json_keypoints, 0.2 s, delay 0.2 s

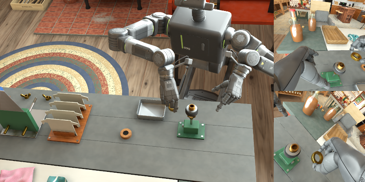R 544 65 221, 0 0 -100, 82 57 0, 23, tips 15 20 124, 15 73 125, 6 44 63, -10 41 57, -22 41 51. L 449 224 228, 31 -59 -74, -89 -46 0, 67, tips 15 9 124, 15 -101 125, 6 -44 75, -10 -40 66, -21 -39 60. Camera 1373 434 1329, -56 -37 -74, -45 89 -10
{"right": {"points": [544.1, 64.5, 340.9, 526.4, 52.3, 220.9, 562.3, 76.9, 221.0], "thumb": [14.8, 20.0, 124.4], "index": [15.0, 72.6, 125.4], "middle": [6.2, 44.3, 63.3], "ring": [-10.2, 41.3, 56.7], "little": [-21.6, 41.4, 51.4]}, "left": {"points": [411.4, 295.7, 317.5, 410.3, 204.4, 228.5, 486.9, 244.5, 228.4], "thumb": [15.2, 9.0, 124.0], "index": [15.4, -101.1, 125.2], "middle": [6.0, -43.8, 74.6], "ring": [-9.7, -40.3, 66.3], "little": [-21.4, -39.2, 59.8]}}

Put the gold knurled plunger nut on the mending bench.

{"right": {"points": [577.2, 19.5, 254.5, 564.1, 13.2, 134.6, 589.6, 25.5, 134.4], "thumb": [15.8, 32.0, 122.3], "index": [16.6, 61.0, 123.3], "ring": [-10.1, 43.1, 55.9], "little": [-21.5, 42.2, 50.5]}, "left": {"points": [449.1, 221.8, 313.1, 447.7, 130.4, 224.1, 524.6, 170.5, 223.9], "thumb": [15.2, 9.1, 124.3], "index": [15.4, -103.3, 125.1], "middle": [5.8, -43.3, 75.1], "ring": [-9.8, -40.6, 66.4], "little": [-21.3, -39.6, 60.7]}}
